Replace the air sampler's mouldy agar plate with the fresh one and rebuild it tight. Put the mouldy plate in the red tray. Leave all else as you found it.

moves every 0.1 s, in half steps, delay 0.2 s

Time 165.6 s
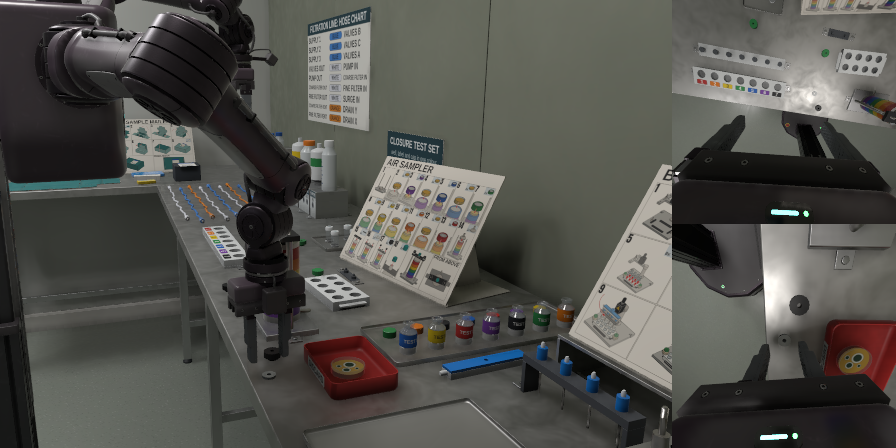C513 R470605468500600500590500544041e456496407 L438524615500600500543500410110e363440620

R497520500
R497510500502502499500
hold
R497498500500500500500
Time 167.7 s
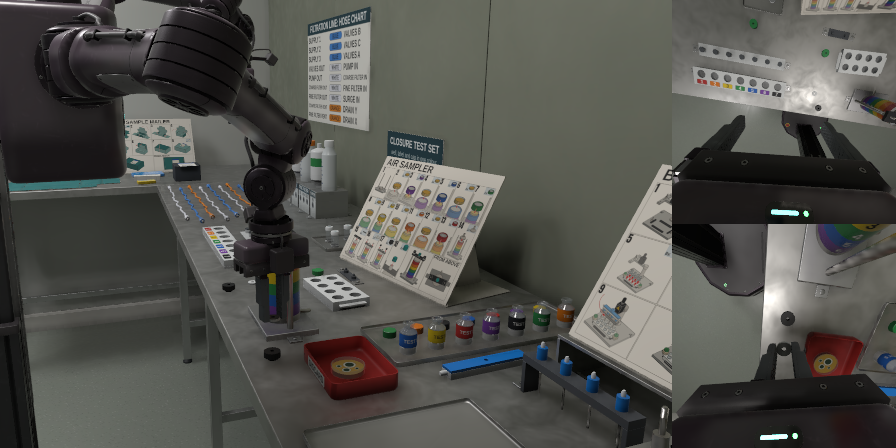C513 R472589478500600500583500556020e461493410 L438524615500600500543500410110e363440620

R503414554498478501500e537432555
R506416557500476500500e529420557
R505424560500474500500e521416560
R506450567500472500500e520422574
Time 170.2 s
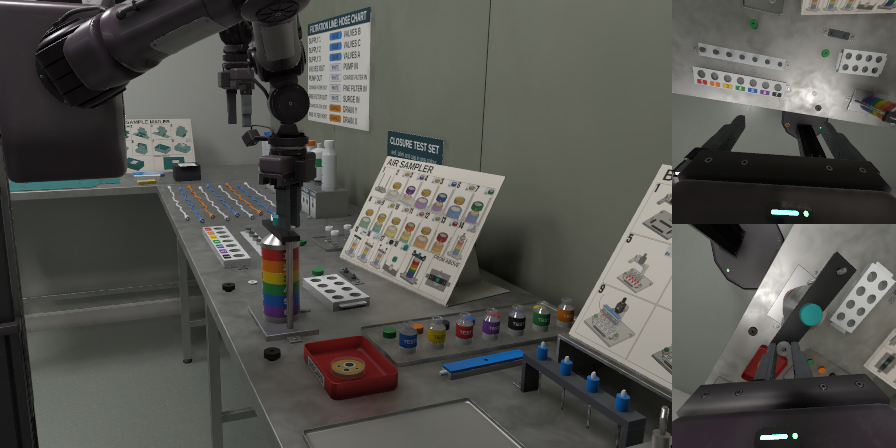C513 R476562510500600500550500587020e475468440 L438524615500600500543500410110e363440620

hold
hold
hold
R500498500
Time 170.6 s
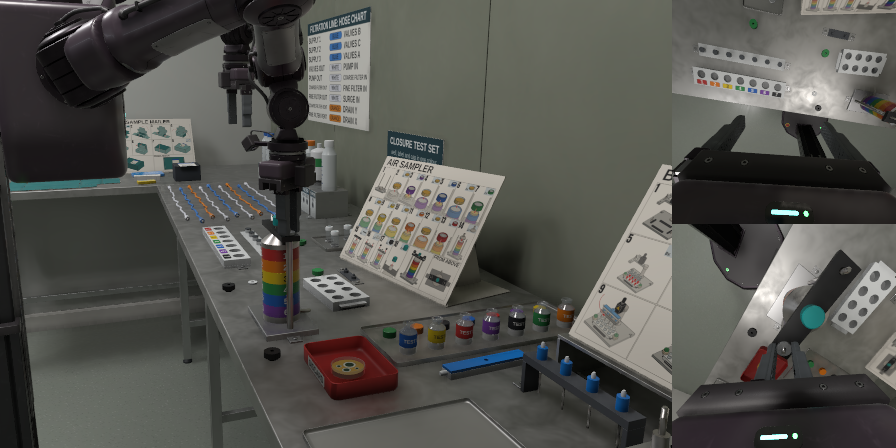C513 R476564510500600500550500587020e475468441 L438524615500600500543500409110e363440620

R503498500
hold
R502500499
R502502499
R502504499
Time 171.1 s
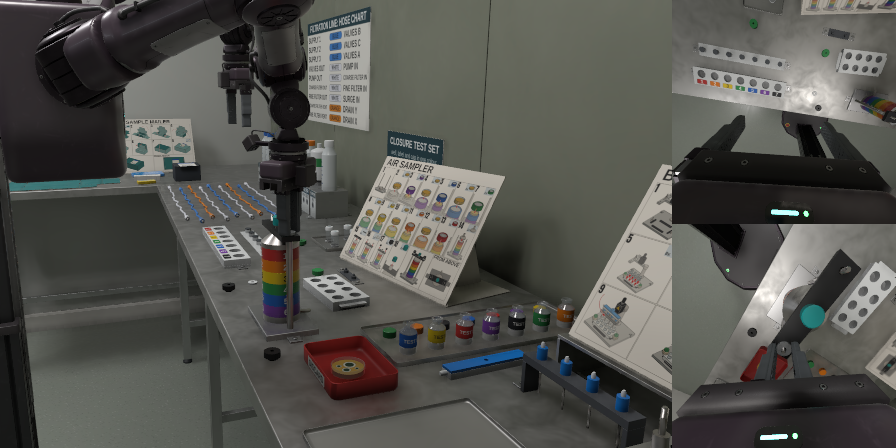C513 R476564510500600500550500587020e475468440 L438524615500600500543500410110e363440620

hold
hold
R499502498
R495502497
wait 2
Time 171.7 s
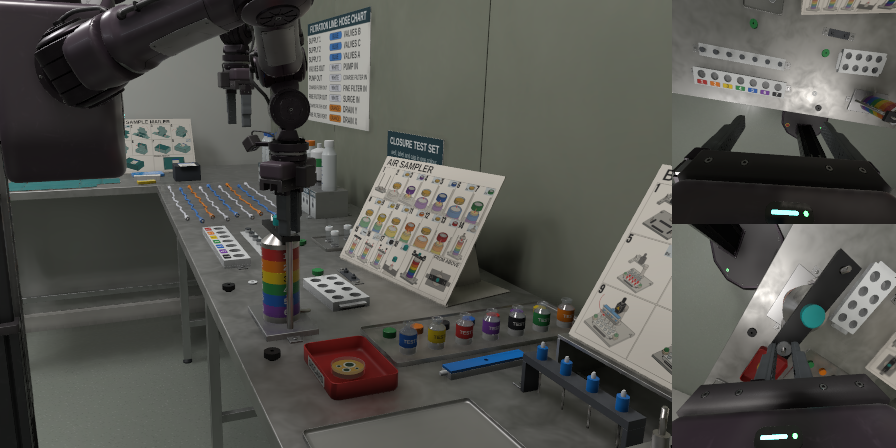C513 R476564510500600500550500587020e475469440 L438524615500600500543500410110e363440620

hold
hold
hold
hold
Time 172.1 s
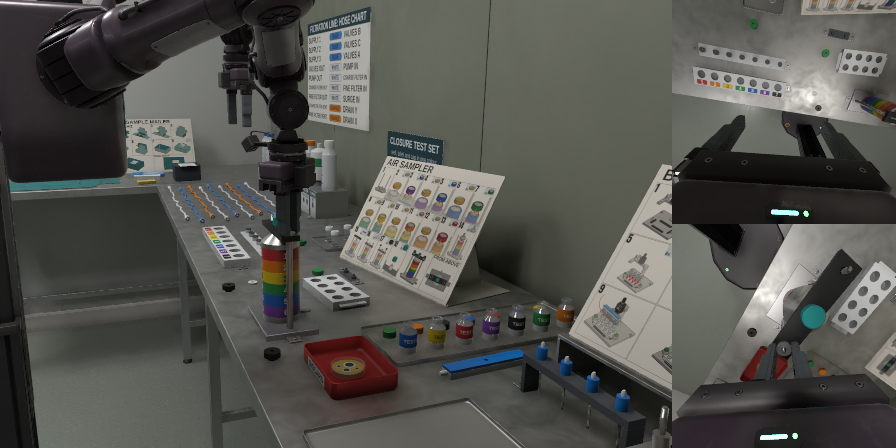C513 R476564509500600500550500587020e475469440 L438524615500600500543500410110e363440620

hold
R499500498500500500521
hold
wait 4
R499498498
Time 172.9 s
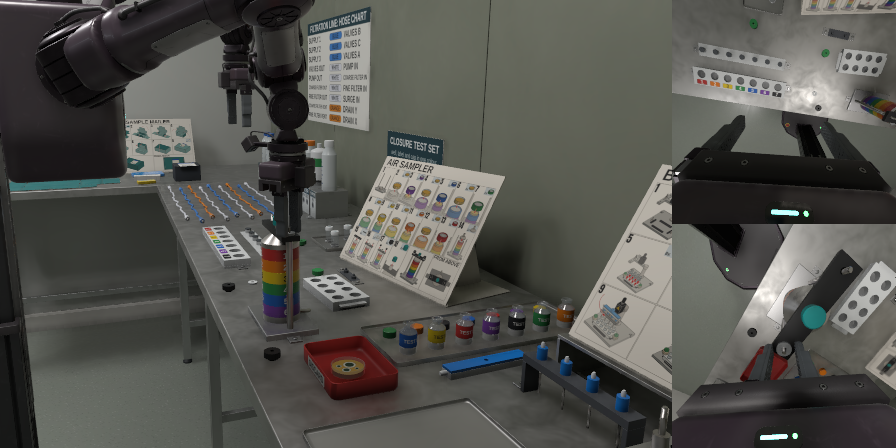C513 R475564509500600500550500587037e475469440 L438524615500600500543500410110e363440620

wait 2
R499482498
R498464494500502500504
R491462476500508500500
R487472456500516500500
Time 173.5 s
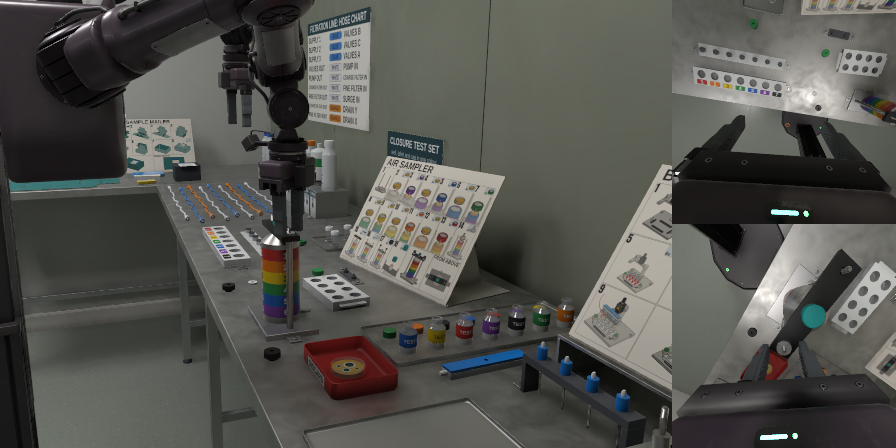C513 R476563509500600500550500587041e475468440 L438524615500600500543500410110e363440620

R485494437500524500500
R483520426500528500500
R483550431500526500500e477534444
R486570442498522501500
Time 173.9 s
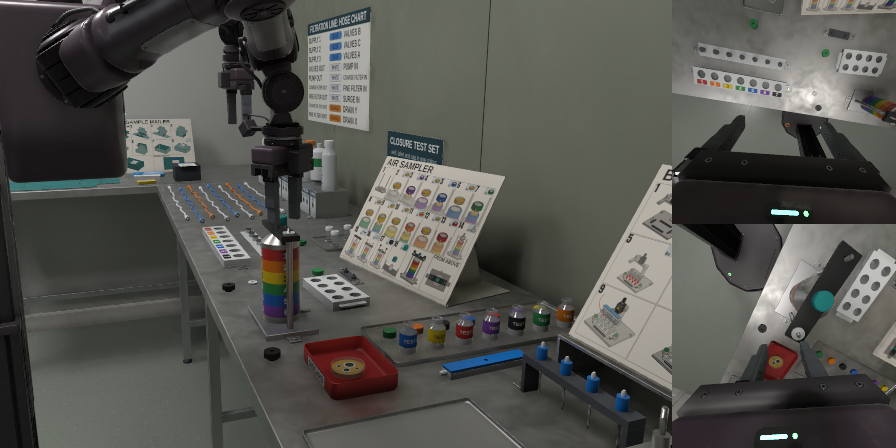C513 R474557501500600501560499580045e470469429 L438524615500600500543500410110e363440620

R489580455498518501500
R490584462499516498500
R491588474500510497500e501550489
R493590485500506500500e507560496
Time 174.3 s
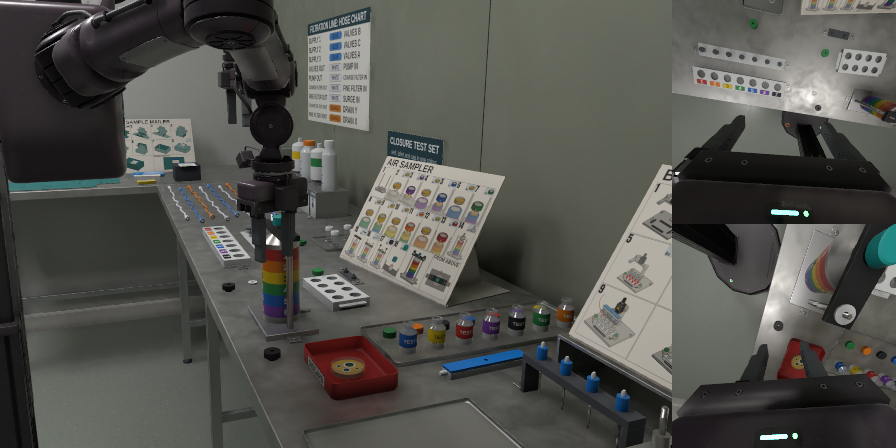C513 R471572488499600500573500568045e466478419 L438524615500600500543500410110e363440620

R496588493500502500500e513556510
R499578498e514542514
R498558501
R497536500
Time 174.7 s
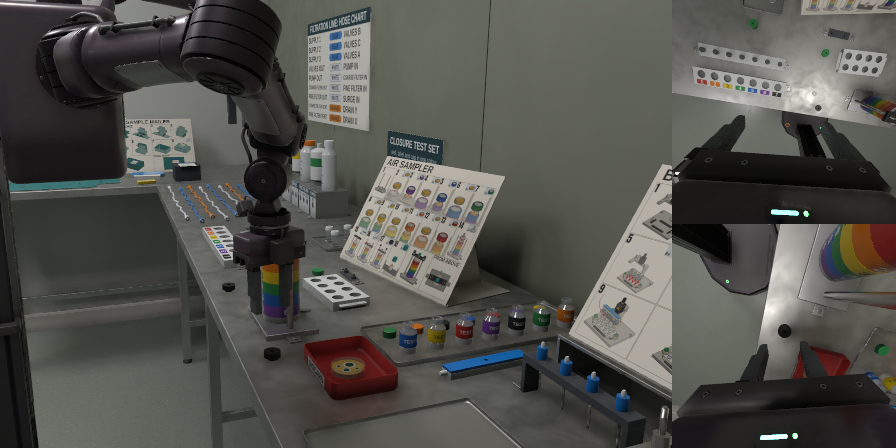C513 R470592484500600500577500564045e468490418 L438524615500600500543500410110e363441620

R497516500
hold
hold
hold
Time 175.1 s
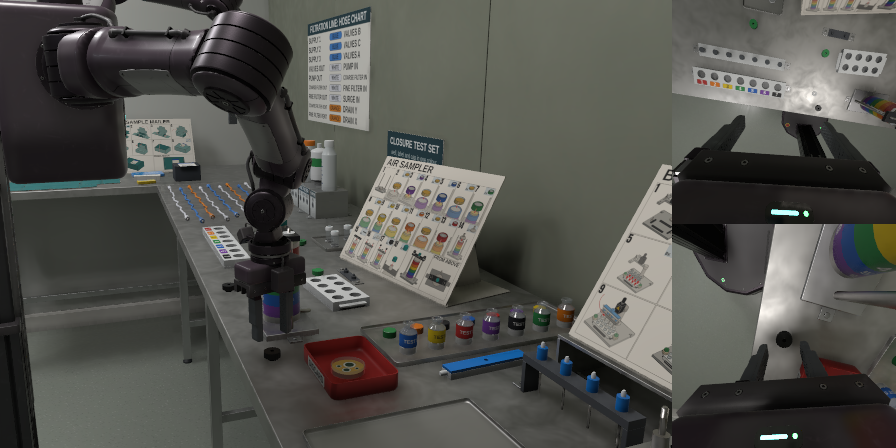C513 R470602484500600500577500564045e469494420 L438524615500600500543500409110e363441620

R498514501
R498528501500502500500
R499534498e505522509
R499532498e501526504
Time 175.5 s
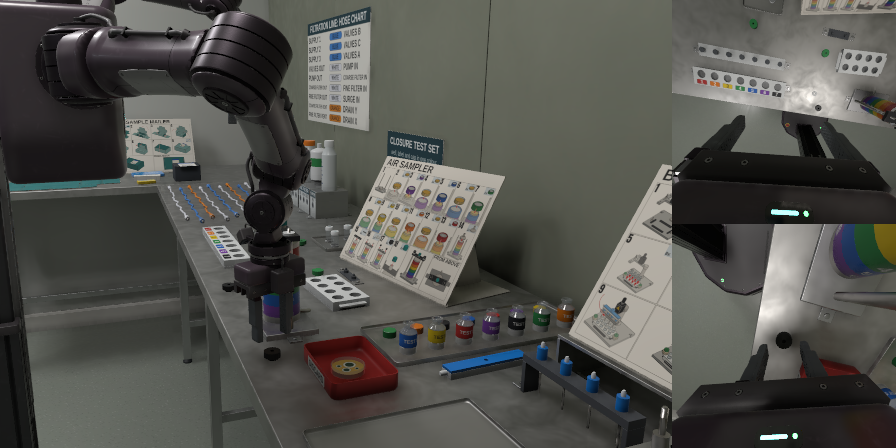C513 R470603484500600500577500564045e470494421 L438524615500600500543500410110e363441620

R499526498
R497520500
R497510500
hold
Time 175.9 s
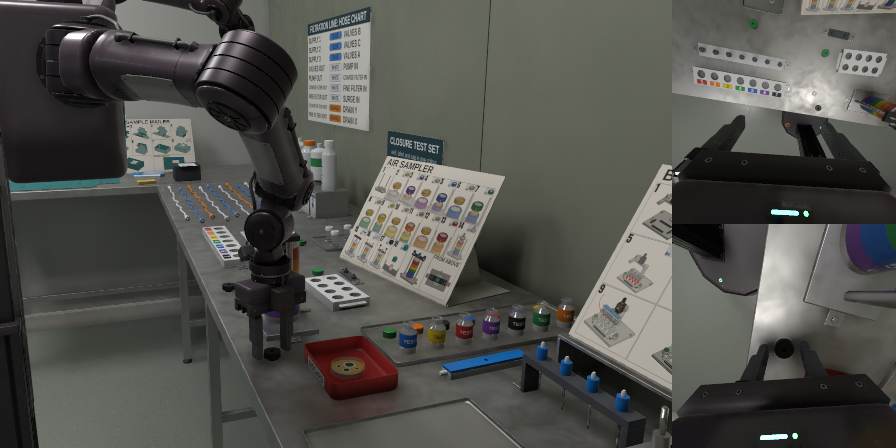C513 R470610484500600500577500564045e470499422 L438524615500600500543500410110e363440620

hold
R500498500500502500460
R499500498500502500460
R497500500500500500460
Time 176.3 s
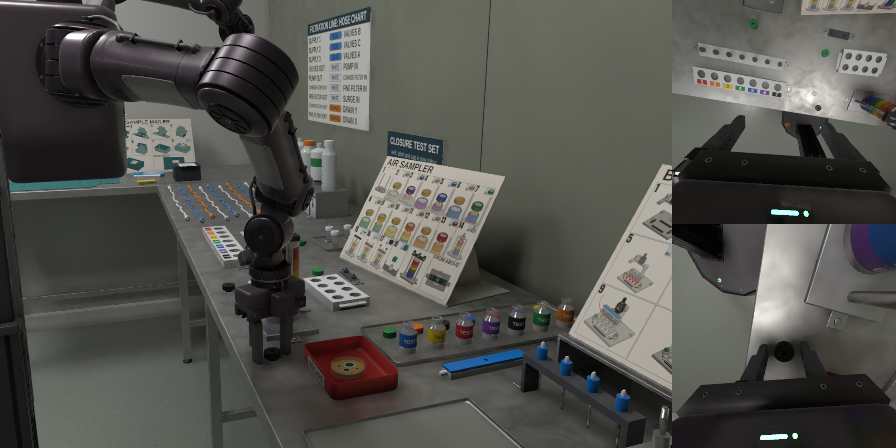C513 R470612484500600500577500564045e470499422 L438524615500600500543500410110e363440620

R497498500
R499498498500500500469
hold
hold
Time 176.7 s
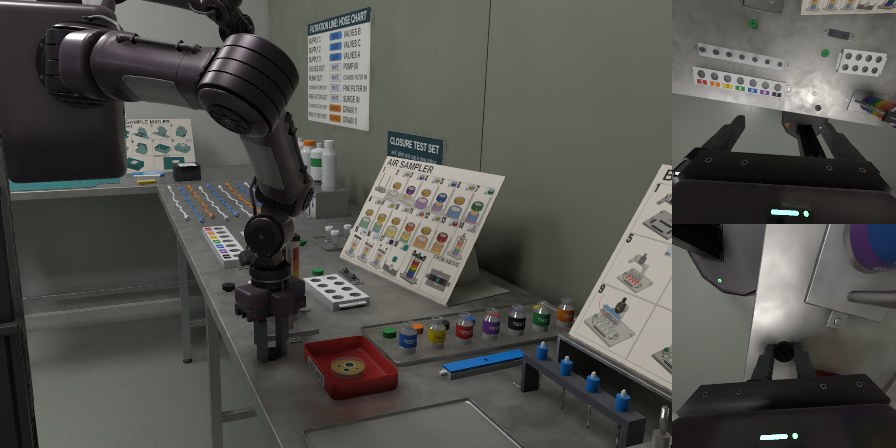C513 R470612484500600500577500563027e471499423 L438524615500600500543500410110e363440620

R498498501
hold
hold
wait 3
R497482500
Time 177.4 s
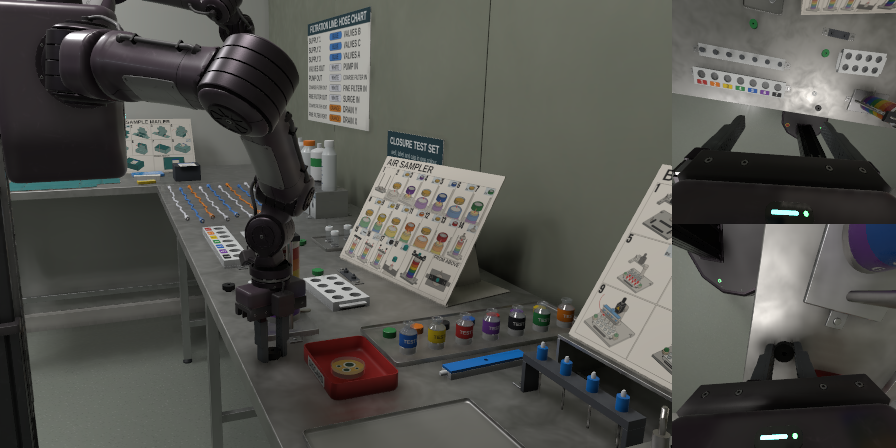C513 R470612484500600500577500563027e471499423 L438524615500600500543500410110e363440620

R497460500
R499436498
R499418498
R496408498
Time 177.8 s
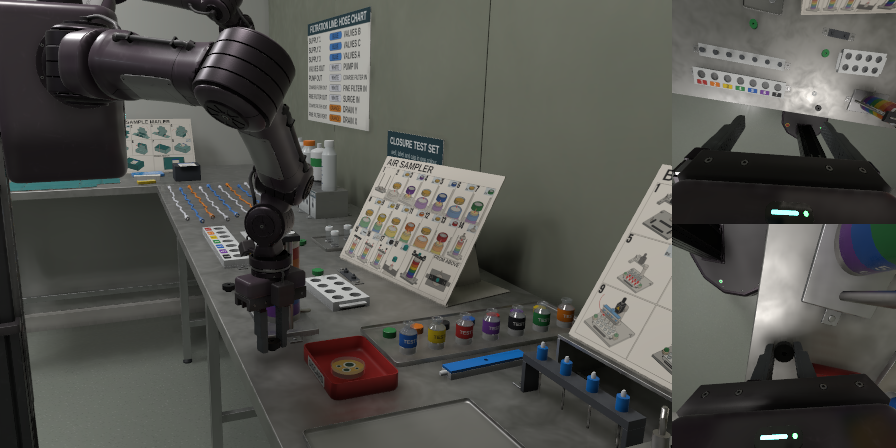C513 R470606484500600500577500563027e470498421 L438524615500600500543500410110e363440620

R497404500500498500500
R499404508500496500500
R502408519498492501500e509460514
R507412533498486501500e521446532
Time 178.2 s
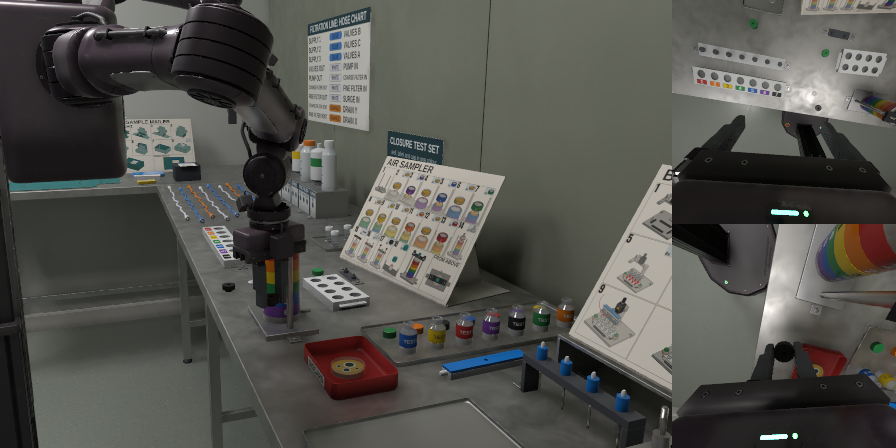C513 R470585484500600501577499564027e465492415 L438524615500600500543500410110e363440620

R508414545498482501500e524432542
R508420553500478500500e520418553
R510432559500476500500e518416563
R512458565500474500500e522438570
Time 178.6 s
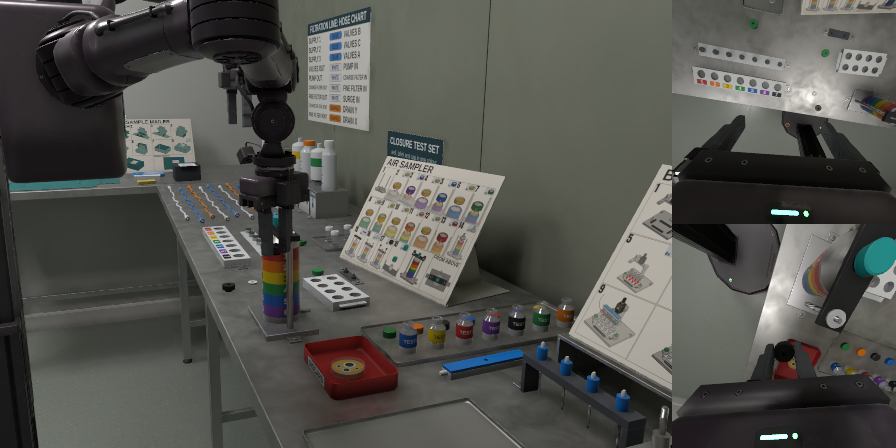C513 R472566492500600500569500572027e468481420 L438524615500600500543500410110e363440620

R513484567500474500500
R509500552500480500500
R507506533502486499500
R503504513
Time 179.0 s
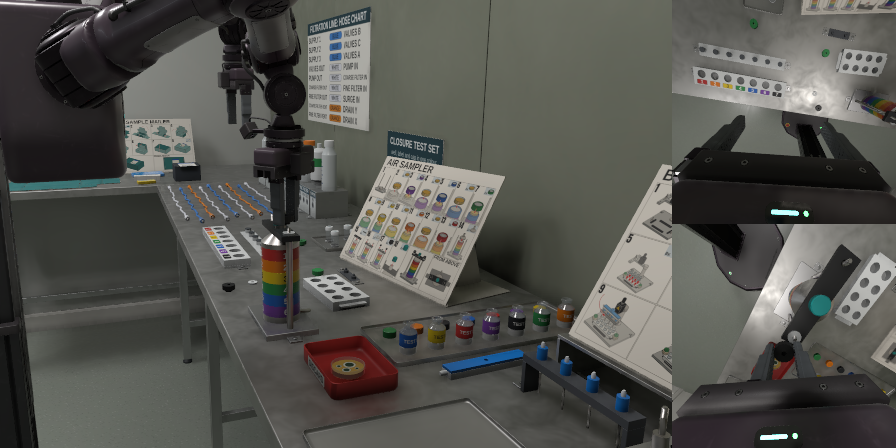C513 R475558506500600500554500584027e472467435 L438524615500600500543500410110e363440620

R498500501
R497498497500500500500
hold
R499500498
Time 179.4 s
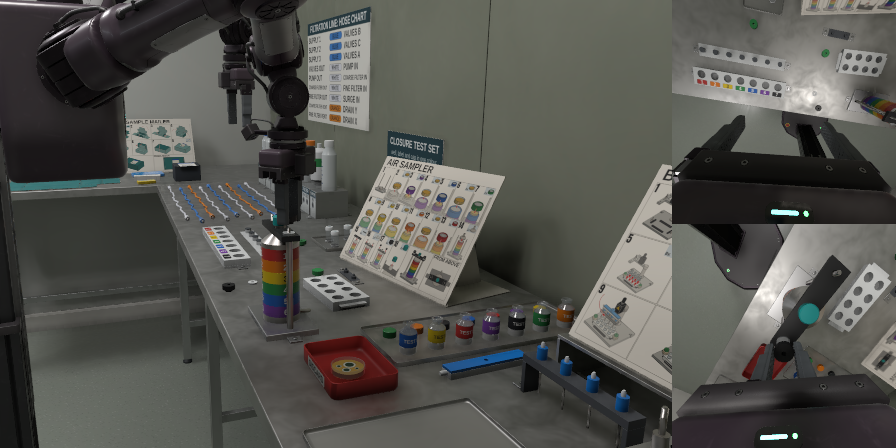C513 R476559510500600500550500587027e474466439 L438524615500600500543500410110e363440620

R499504498
R497508500
R496510498
R497510497
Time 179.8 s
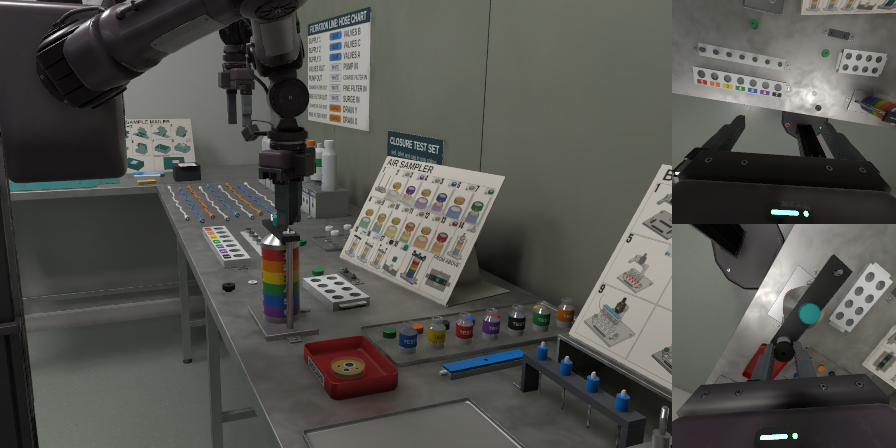C513 R476560510500600500550500587027e474466439 L438524615500600500543500410110e363440620

R499510498
R497508500
R497502500
hold
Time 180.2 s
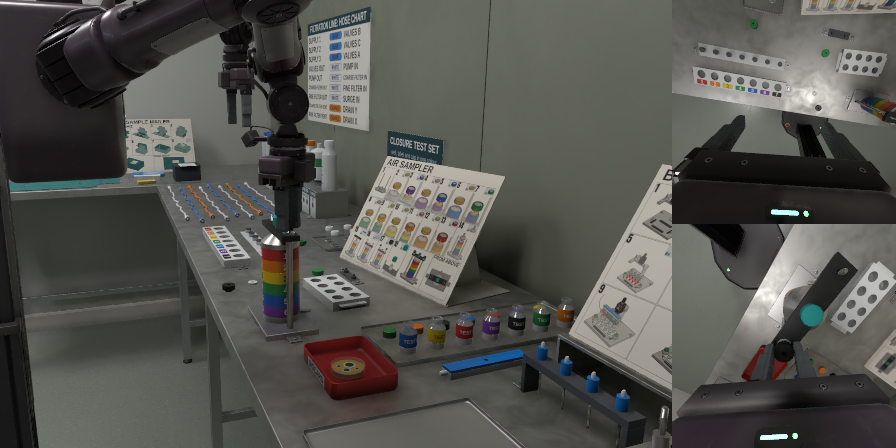C513 R476562509500600500550500587027e475468440 L438524615500600500543500410110e363440620

hold
R497500500500546500500
R497500500500590500500
R497500500502604499500e503508500
R497500500502608499500e501502502
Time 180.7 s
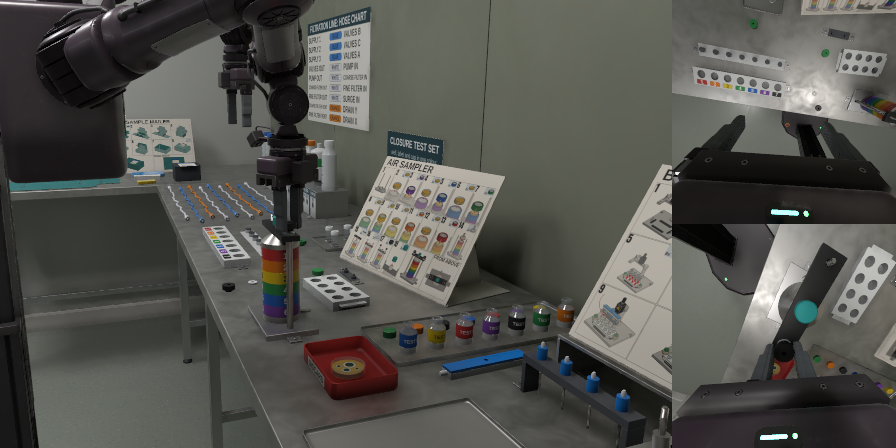C513 R476562509500600500569500572027e475468440 L438524615500600500543500410110e363440620

R497500500500606500500e500492503
R497500500500606500500
R497500500502606499500e501504502
R497500500502606499500
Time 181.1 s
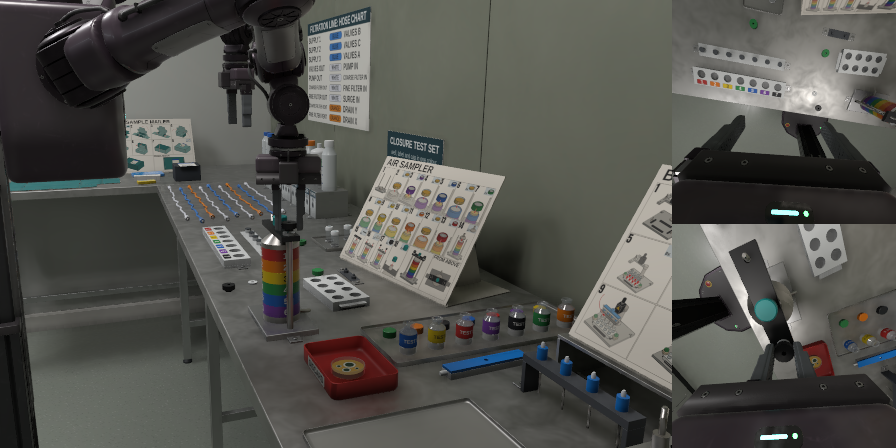C513 R476562509500600500600500499027e475469440 L438524615500600500543500410110e363440620

R497500500500606500500e501498504
R497500500500606500500e499490506
R497500500500606500500
R497500500500606500500
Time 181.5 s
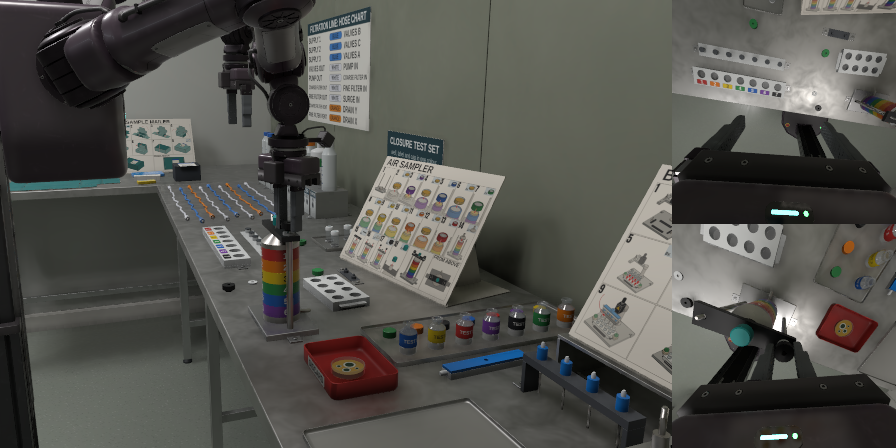C513 R476562509500600500567500426027e475469440 L438524615500600500543500410110e363440620

R497500500500606500500e503504503
R497500500500608500500e498486507
R497500500500608500500
R497500500500606500500e503506500
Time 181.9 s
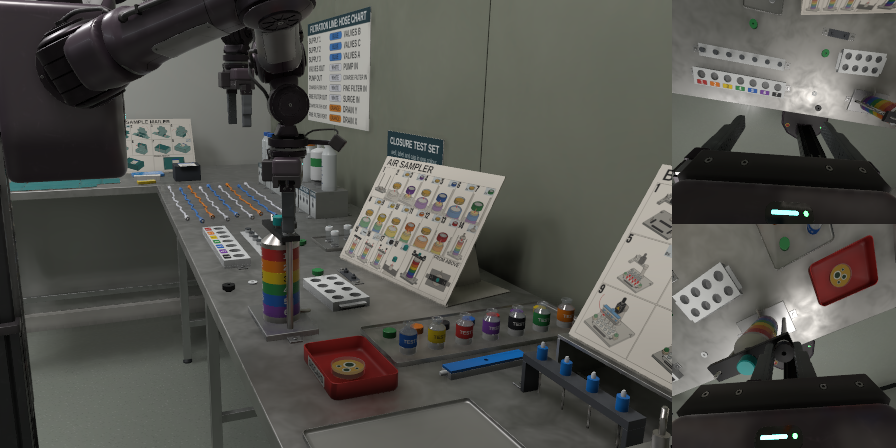C513 R476562509500600500491500400027e476470440 L438524615500600500543500410110e363440620

R497500500500606500500
R497500500500606500500e501498504
R497500500500606500500e499492506
R497500500500606500500
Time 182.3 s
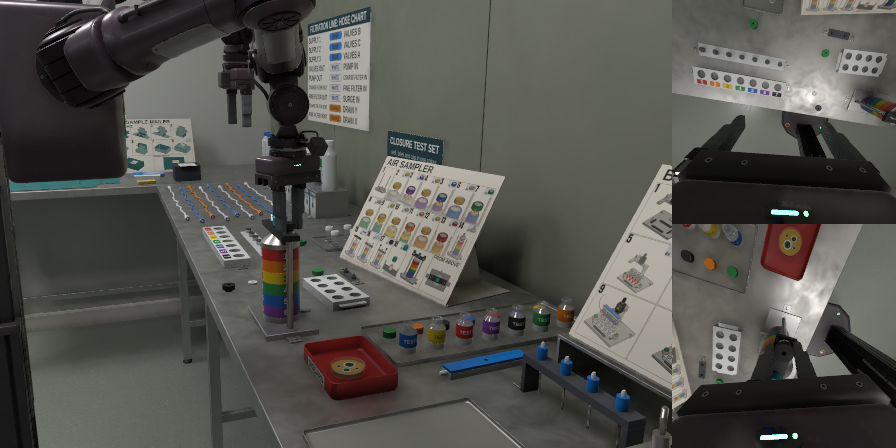C513 R476562509500600500421500439027e476470440 L438524615500600500543500410110e363440620

R497500500500606500500e504510502
R497500500500606500500e503500503
R497500500500606500500e498488507
R497500500500606500510
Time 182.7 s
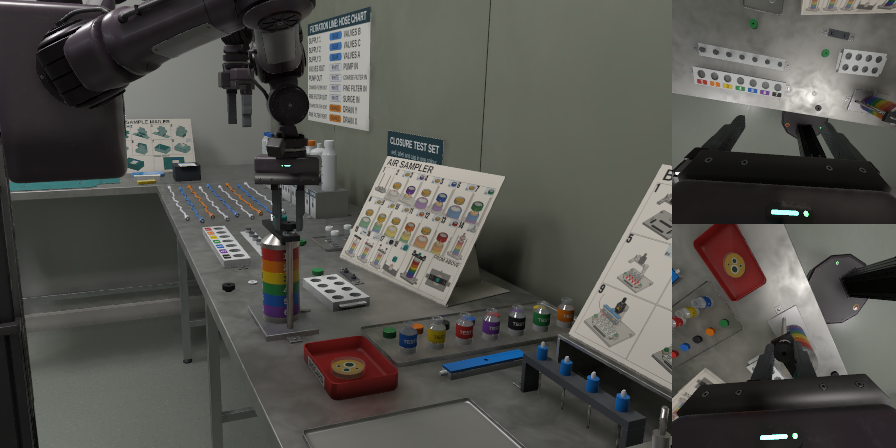C513 R476562509500600500401500516027e476470440 L438524615500600500543500410110e363440620

R497500500500606500500e503506500
R497498500500600500500
R497498500500562500500
hold
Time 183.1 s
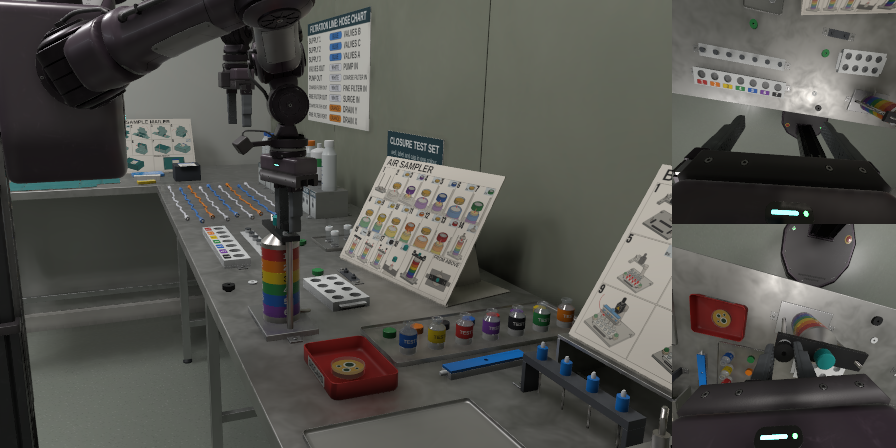C513 R476562509500600500444500583027e475469440 L438524615500600500543500410110e363440620

hold
hold
R499500498
hold
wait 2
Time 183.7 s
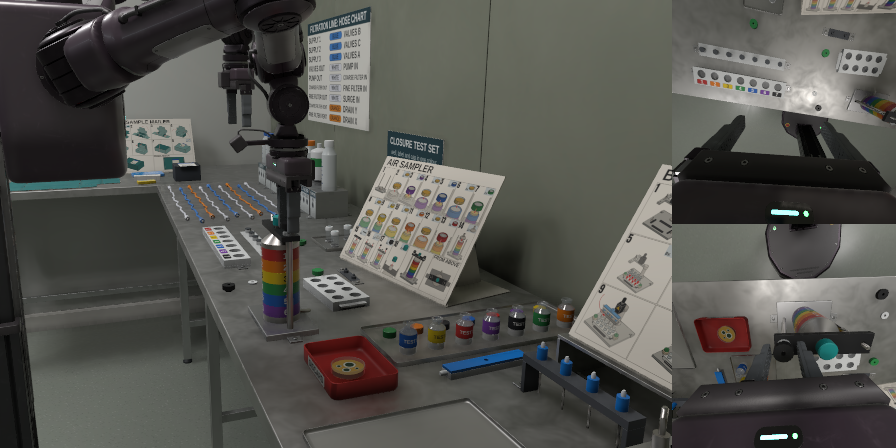C513 R475562510500600500459500591037e476470440 L438524615500600500543500410110e363440620

hold
hold
R496498498
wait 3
R499498498502486499500
R500498497502466499500
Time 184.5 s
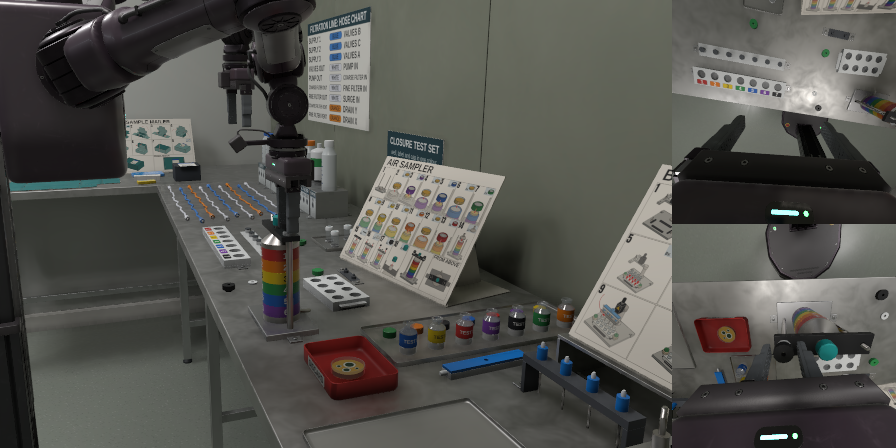C513 R475562509500600500459500591037e476470439 L438524615500600500543500410110e363440620

R500500497500436500500e498488504
R499500498500408500500
R497498500499398498500
R497498500499396498500e499488508
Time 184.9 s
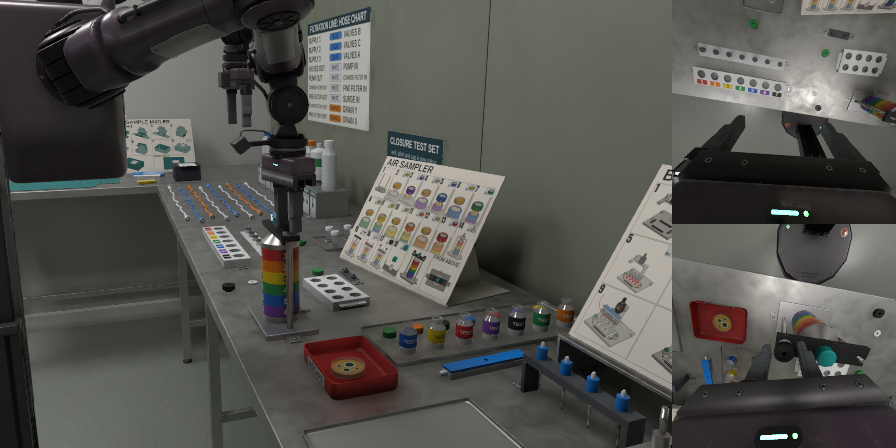C513 R476562509500600501436500577037e475469439 L438524615500600500543500410110e363440620

R499498498500396500500
R499500498500396500500e498488507
R497500497500398500500
R497498497500398500500
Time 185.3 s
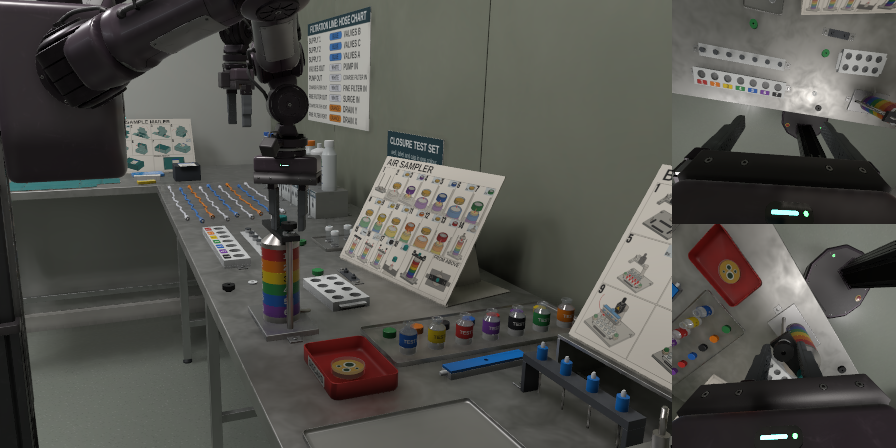C513 R475562509500600500400500507037e475467440 L438524615500600500543500410110e363440620

R499498498500396500500e496484508
R499498498500396500500
R497498500502396499500
R497500500502396499500e496486508
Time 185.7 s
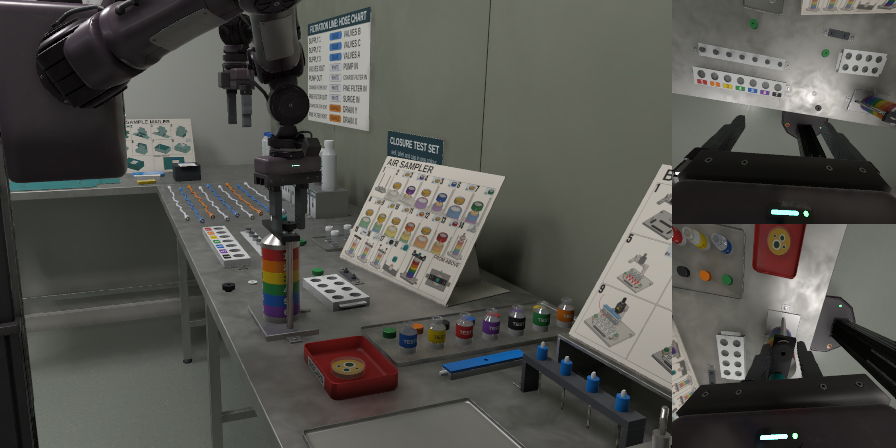C513 R475562509500600500425500434037e474464441 L438524615500600500543500410110e363440620

R499500498499398498500e502500506
R499498498499396498500
R499500498500396500500
R499500498500396500500
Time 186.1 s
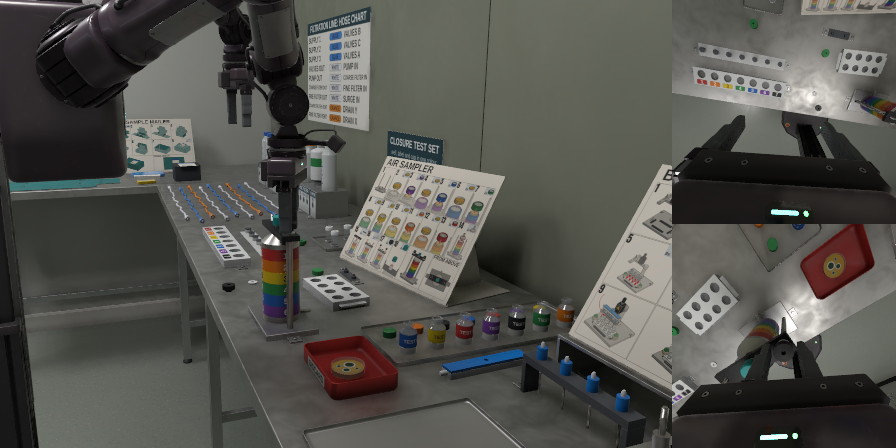C513 R475562509500600500496500400037e473462442 L438524615500600500543500410110e363440620

R499498498500398500500e503504500
R497498497500398500500
R499498498500396500500
R497498500500396500500
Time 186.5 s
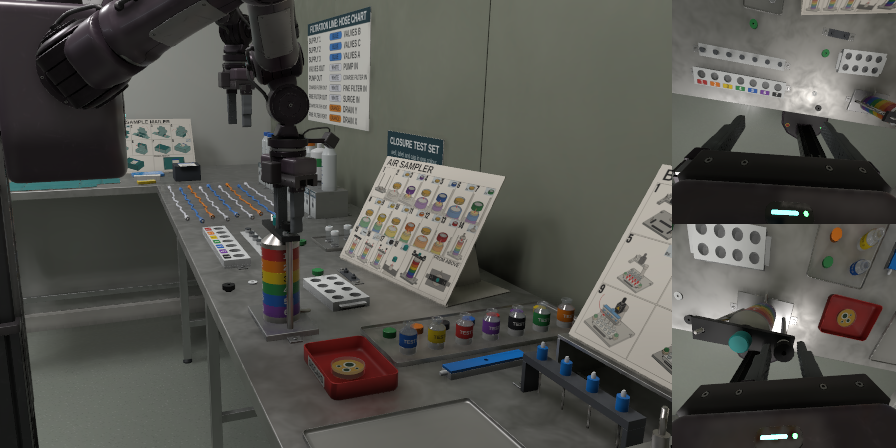C513 R476562509500600500569500427037e473462442 L438524615500600500543500410110e363440620

R497498500500396500500e504508499
R497500497500396500500
R499500498500396500500
R499500498500396500500
